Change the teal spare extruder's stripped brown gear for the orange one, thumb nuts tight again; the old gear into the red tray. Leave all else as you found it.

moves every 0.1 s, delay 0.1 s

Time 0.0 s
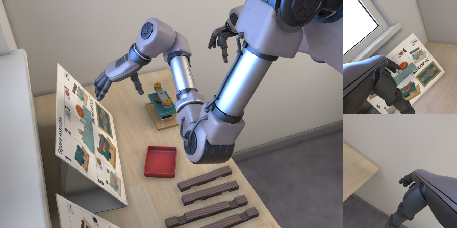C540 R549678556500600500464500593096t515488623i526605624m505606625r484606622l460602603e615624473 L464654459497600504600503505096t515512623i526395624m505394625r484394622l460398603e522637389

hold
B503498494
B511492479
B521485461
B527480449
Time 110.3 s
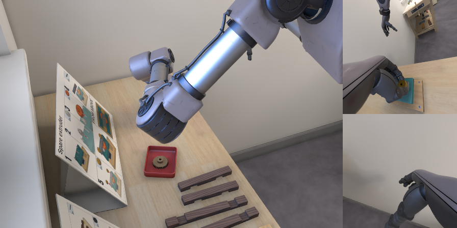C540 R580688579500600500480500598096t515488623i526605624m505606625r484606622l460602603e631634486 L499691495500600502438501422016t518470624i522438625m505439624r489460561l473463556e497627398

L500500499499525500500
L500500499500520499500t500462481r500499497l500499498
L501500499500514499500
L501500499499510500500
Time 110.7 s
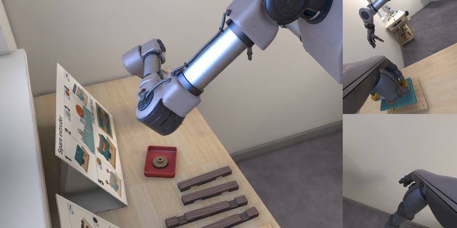C540 R581688579500600500480500598096t515488623i526605624m505606625r484606622l460602603e631634486 L499691495501600501417502445016t520470624i522437625m505440624r488459558l473462553e496629406

L500500499500497500500t498462481m500518491r500499499l500499498
hold
hold
hold
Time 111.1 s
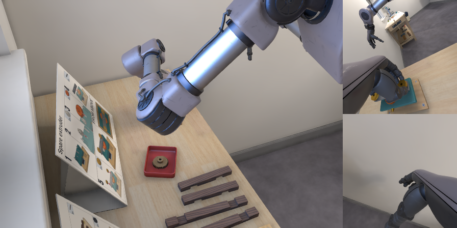C540 R581688579500600500480500598096t515488623i526605624m505606625r484606622l460602603e631634486 L499691495501600501417502444016t519470624i522437625m505440625r488458556l472461551e496629406

Lt498462481r500499499l500499500
Lt497476491i499515495m500511495r500499500
Lt499496499i500503499m500502499r500501500l500501500
Lt500501500i500499500m500499500r500501501l500501500
hold
L500499499t499500500
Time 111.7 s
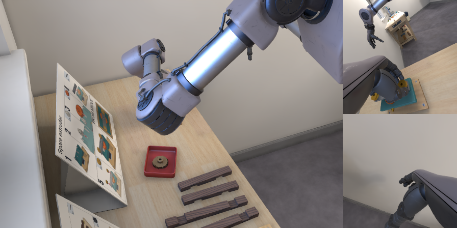C540 R581688579500600500480500598096t515488623i526605624m505606625r484606622l460602603e631634486 L499691495501600501417502444021t519472624i522435626m505438625r488458557l473461551e496629406

Lt499500500i500500499m500499500
L500497499t500503500i500497500m500497500
L500492500t498507500i501492500m500491500r500501504l500501503
L500486500500497500500t497510500i501490500m500487499r500501505l500501505
L500483500500489500500t497510500i501490500m500487500r500502506l500502505
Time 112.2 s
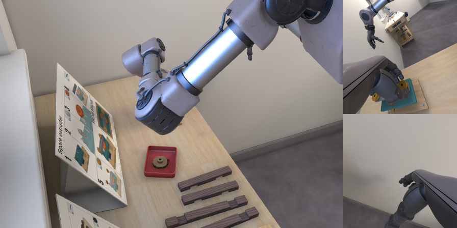C540 R581689578500600500480500598096t515488623i526605624m505606625r484606622l460602603e631634486 L499689495501600501417502444028t518475624i522432626m505433625r488458558l473461552e495628406

L500482499500480500500t498510500i501490500m500490500r500501505l500501505
L501482498500472500500t499510500i501490500m500491500r500500504
L502482497500467500500t499510500i501490500m500490500
L504483495501465500500t500511500i501489500m500490500r500500501l500499501
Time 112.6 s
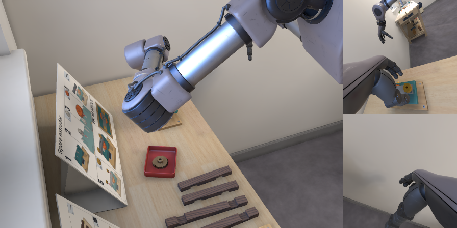C540 R580688579500600500480500598096t515488623i526605624m505606625r484606622l460602603e631634486 L499681495500600501439501421058t515490624i524417626m505417625r489460565l473463558e487616396

L505484494504465499500t500511500i501489500m500489500
L505485493510467498500t500511500i501489500m500489500
L505487491516470497500t500511500i501490500m500489500
L506489490520472498500t500510499i501492499m500489500
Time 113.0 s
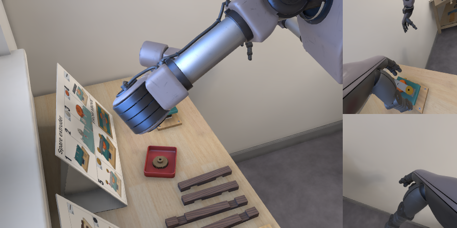C540 R581688579500600500480500598096t515488623i526605624m505606625r484606622l460602603e631634486 L500675493500600507478507403083t515502624i525404626m505404625r489460566l473462559e487610387

L507490489521473500500i501495499
L507491490520474502500t500503499
L507493490519474504500
L507494490518475506500
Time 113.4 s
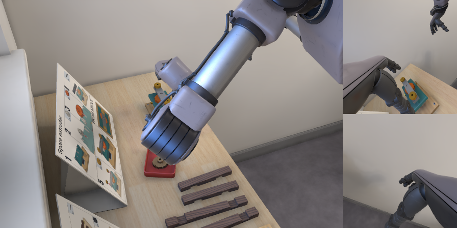C540 R581689578500600500480500598096t515488623i526605624m505606625r484606622l460602603e631634486 L503669489491593537520538410096t515512623i526395624m505394625r489460566l473462559e513622369

L508495490517476507500
L509494489516477508500
L511492489515479507500
L511491489509488504500
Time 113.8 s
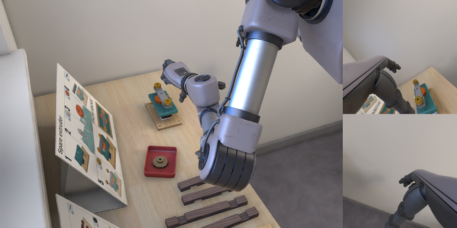C540 R581688578500600500480500598096t515488623i526605624m505606625r484606622l460602603e631634486 L506665485467580550542560432096t515512623i526395624m505394625r489460566l473462559e537630365

L508491488
L507490487
L508491487
L509492488
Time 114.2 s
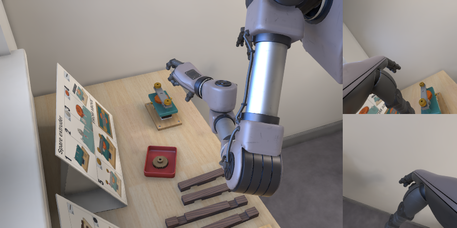C540 R580688578500600500480500598096t515488623i526605624m505606625r484606622l460602603e631634486 L509661480462577552545564438096t515512623i526395624m505394625r489460566l473462559e541626360

L508492489
L505496493
hold
L500500500
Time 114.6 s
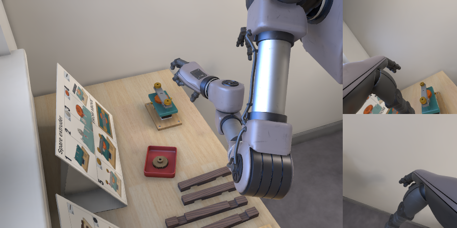C540 R581689578500600500480500598096t515488623i526605624m505606625r484606622l460602603e631634486 L512659477462577552545564438096t515512623i526395624m505394625r489460566l473462559e543623357

hold
hold
hold
hold
